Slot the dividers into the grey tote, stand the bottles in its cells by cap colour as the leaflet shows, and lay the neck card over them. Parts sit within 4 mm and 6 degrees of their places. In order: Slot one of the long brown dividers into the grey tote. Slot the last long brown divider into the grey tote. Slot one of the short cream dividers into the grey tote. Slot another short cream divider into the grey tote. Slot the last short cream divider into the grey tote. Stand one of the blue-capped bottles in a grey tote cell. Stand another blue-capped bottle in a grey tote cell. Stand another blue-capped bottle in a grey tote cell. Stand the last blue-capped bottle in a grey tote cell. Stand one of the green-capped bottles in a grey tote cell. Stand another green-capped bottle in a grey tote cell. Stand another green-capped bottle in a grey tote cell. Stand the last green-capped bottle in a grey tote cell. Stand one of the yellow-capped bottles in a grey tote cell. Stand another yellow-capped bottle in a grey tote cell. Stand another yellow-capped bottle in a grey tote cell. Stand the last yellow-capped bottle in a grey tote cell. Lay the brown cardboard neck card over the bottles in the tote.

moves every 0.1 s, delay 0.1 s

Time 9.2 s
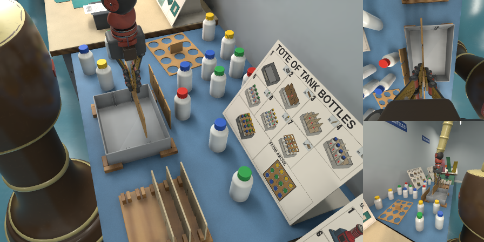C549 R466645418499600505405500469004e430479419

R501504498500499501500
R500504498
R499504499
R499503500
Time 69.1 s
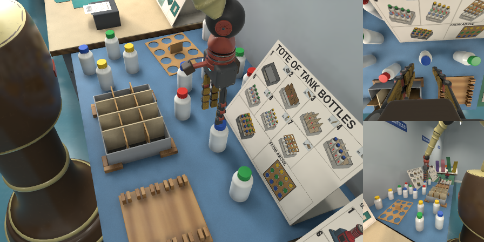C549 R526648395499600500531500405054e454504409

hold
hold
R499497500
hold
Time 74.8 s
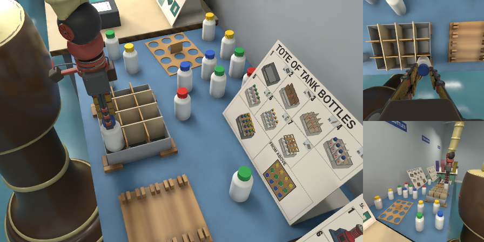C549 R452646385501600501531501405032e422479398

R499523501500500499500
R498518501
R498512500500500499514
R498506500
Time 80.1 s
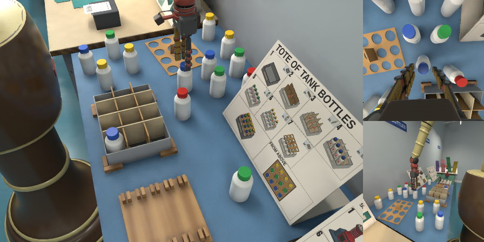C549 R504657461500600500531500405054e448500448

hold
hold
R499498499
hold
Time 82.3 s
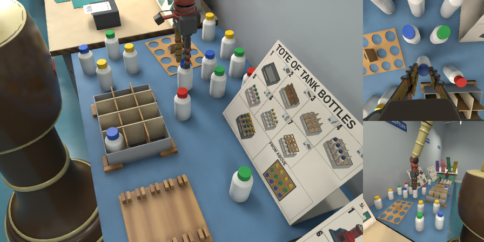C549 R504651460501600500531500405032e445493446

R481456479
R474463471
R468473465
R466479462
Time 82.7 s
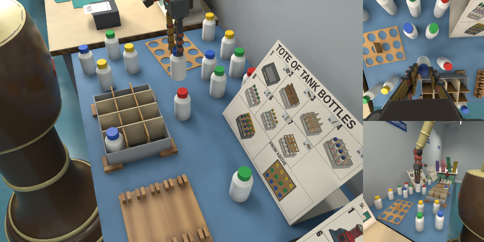C549 R496636453501600500531500405032e436481441

R464485460
R463489459
R462492459
R462493459
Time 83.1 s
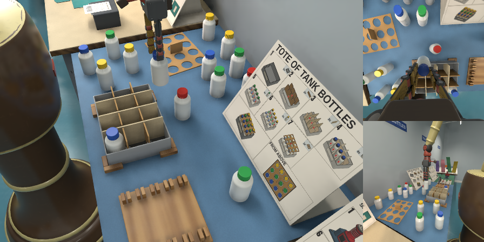C549 R479629435501600501531500405032e423470430

R462493459
R462494458
R461496458
R462498459
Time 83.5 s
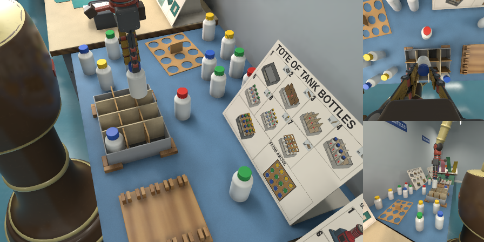C549 R465627420501600501531500405032e415466423

R464501461499500501500
R466505465
R475510475
R486511485
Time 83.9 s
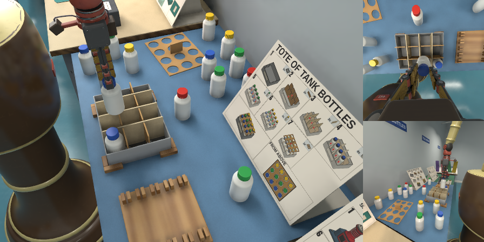C549 R449628403501600501531501405032e408464413

R493508494
R497503499
R498500500
hold
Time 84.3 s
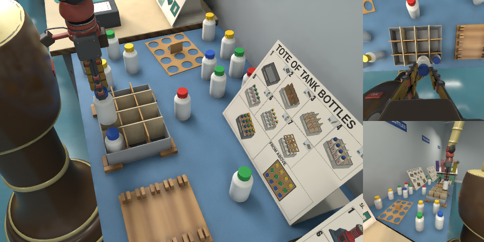C549 R447631400500600500531500405032e410465411

hold
hold
hold
hold
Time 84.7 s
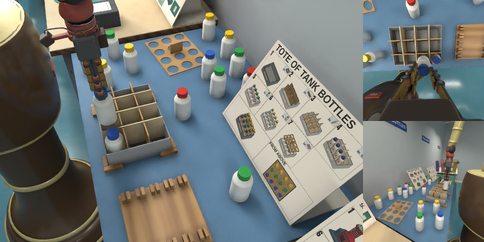C549 R446632400500600500531500405032e410465411

hold
R499499501
R498499502
hold
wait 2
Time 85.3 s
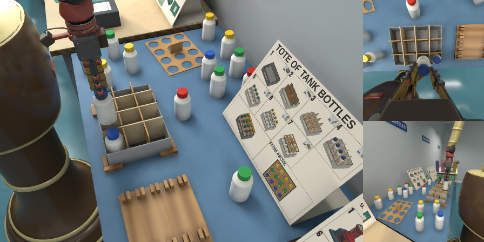C549 R446632400500600500531500405032e410465411

R499503501
R499507502500500499500
R499509502
R499509501500500499500
R499510500500500499500
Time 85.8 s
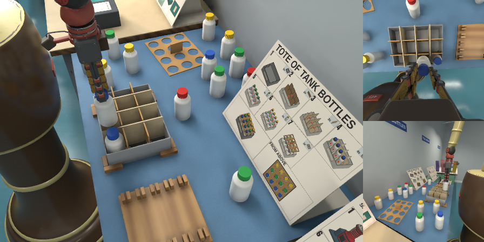C549 R446635401501600500531500405032e413468411

R499510500
R499509500
R498509501
R498509501
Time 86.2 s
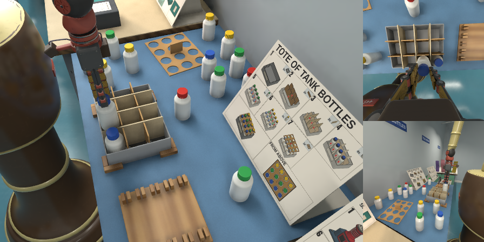C549 R447639401501600500531500405032e416471410

R499510501
R499514500
R499520500
R498523500
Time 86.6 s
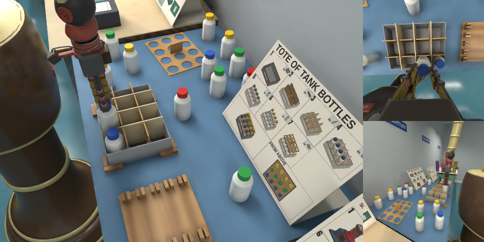C549 R446646401501600500531500405032e422477408

R499523500e522521495
R499518501e518517497
R498513501500500499515e512513498
R497507501500500499513
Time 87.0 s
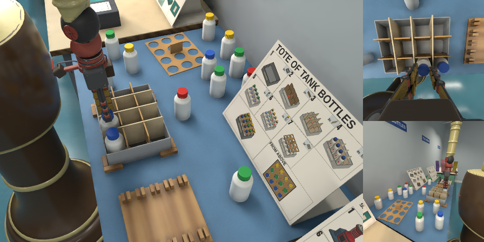C549 R447656401501600500531500405032e429484406

R498502500
R499499500
hold
hold
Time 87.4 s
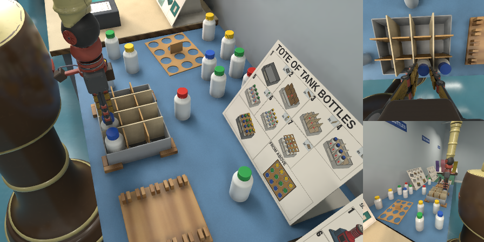C549 R446657401502600500531499405036e428485406

hold
hold
hold
R499487501
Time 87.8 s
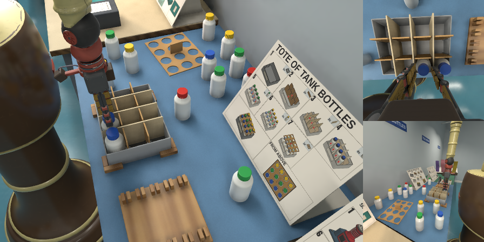C549 R447657401502600500531499405045e428485406

R502476504
R514473516500500500504
R526479529500500501503
R536486537
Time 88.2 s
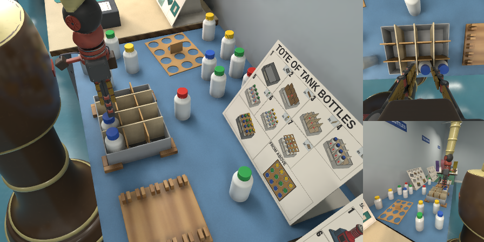C549 R452648407502600500531499405045e427478412

R539492540500500500504
R538496542501500500500
R538497541
R538499541501500500500
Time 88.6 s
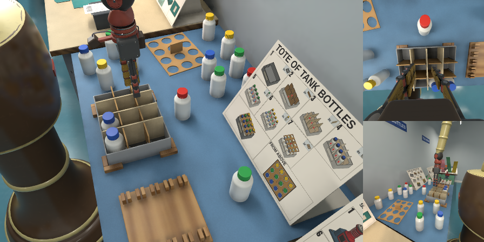C549 R468646421501600499531499405048e430478422

R539500541501500500503
R539501541
R539500541
R538500541
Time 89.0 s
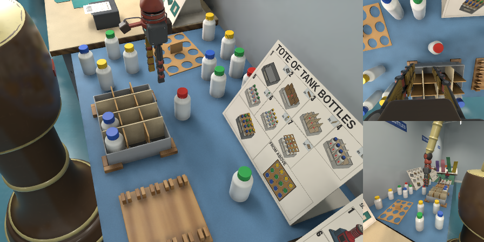C549 R487647440500600499531499405052e439485435

R539500541501500500503
R538500540
R539499540
R538500539
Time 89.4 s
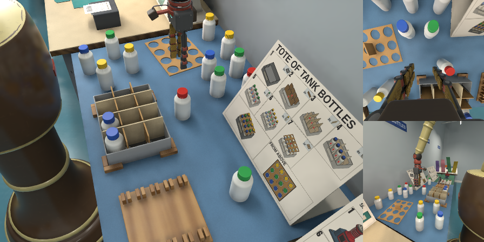C549 R505647457500600499531500405055e445492445

R538500539
R537500538
R535499535
R526499527
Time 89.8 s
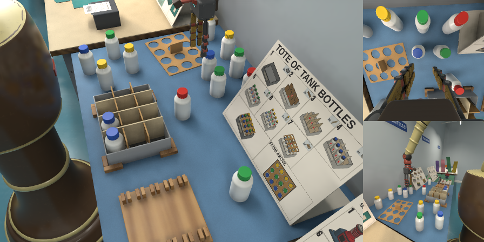C549 R519648472499600499531500405055e450500451

R517499517
R508498508
R502498502
hold
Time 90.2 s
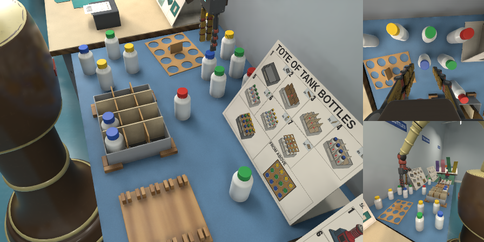C549 R526648478500600500531500405055e453506456

hold
hold
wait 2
R499498497
hold
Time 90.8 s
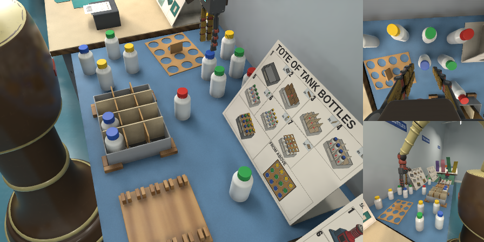C549 R526648478500600500531500405055e453506456

hold
hold
R500505498
R501511497
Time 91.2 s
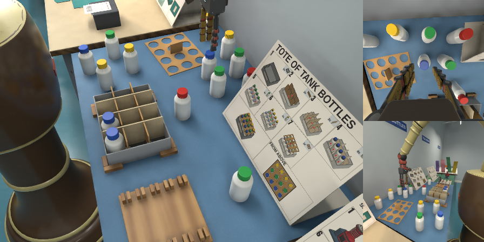C549 R526648478500600500531500405055e454506455

R501516497
R501516497500500500470
R499515497
R499511498
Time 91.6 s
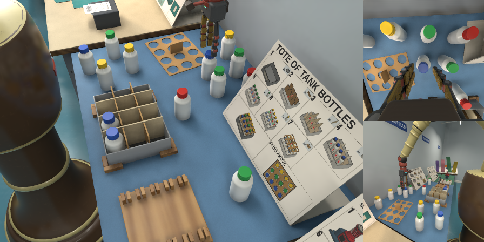C549 R527656477500600500531500405055e456512456

R499506499
hold
hold
hold
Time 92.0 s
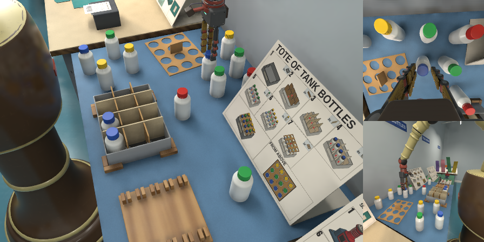C549 R527658477500600500531500405037e457513456

hold
hold
R499488499500500500492
R498476498
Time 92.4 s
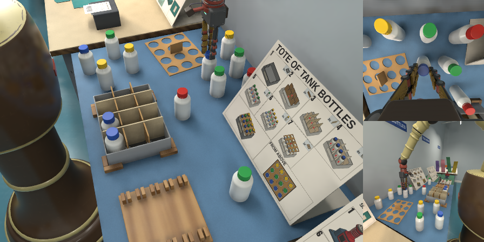C549 R527658477500600500531500405032e456512456

R492463494
R483459487
R474462480
R466470474
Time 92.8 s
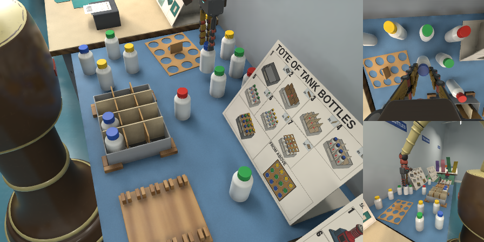C549 R524646475501600500531500405032e451501453

R461478469
R460483468
R459487468
R458489468
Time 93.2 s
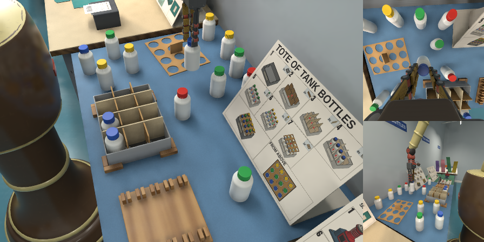C549 R506635462501600500531500405032e438483445

R457491468
R457492467
R458492467
R458492467
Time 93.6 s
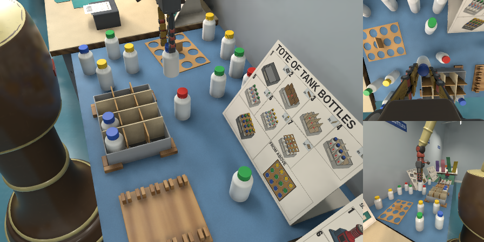C549 R488632448501600500531500405032e428474437

R458491468
R457492468
R457492468
R457493468
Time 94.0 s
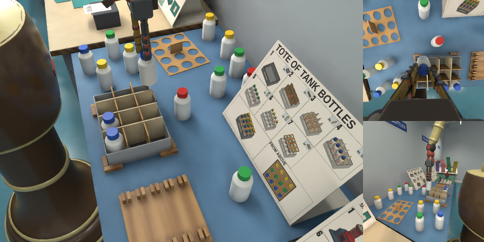C549 R469629435501600500531500405032e418467430

R458494468
R458496468
R459500469
R463504472
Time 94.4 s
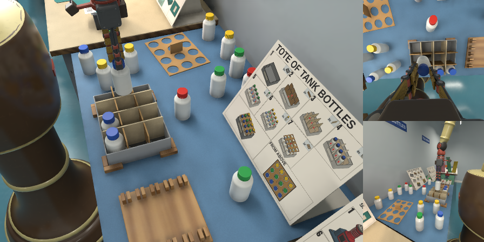C549 R451627422501600501531500405032e408462423

R474509480
R486510489
R494507495
R498503499
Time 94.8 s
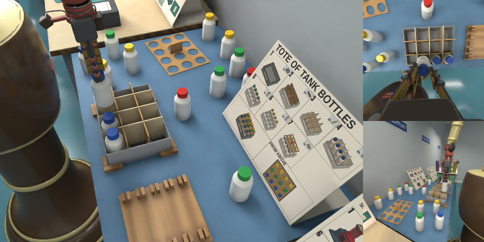C549 R442631415500600500531500405032e408464420

hold
hold
hold
hold
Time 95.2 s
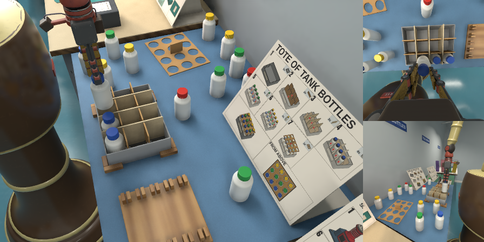C549 R441632415500600500531500405032e408464420

hold
hold
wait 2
R499503501
R499508501500500499500
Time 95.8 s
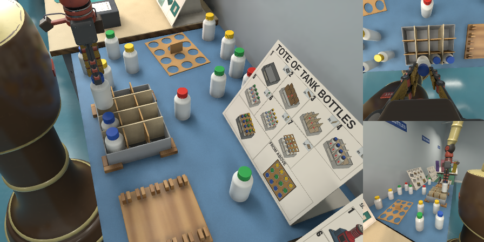C549 R442632415500600500531500405032e409464420

R499510501
R499509500499500499500
R499510500499500499500
R499510500
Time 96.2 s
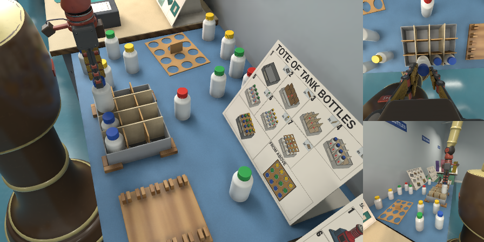C549 R442636415501600499531499405032e413468420

R499509500
R499509500
R499510500
R499510500
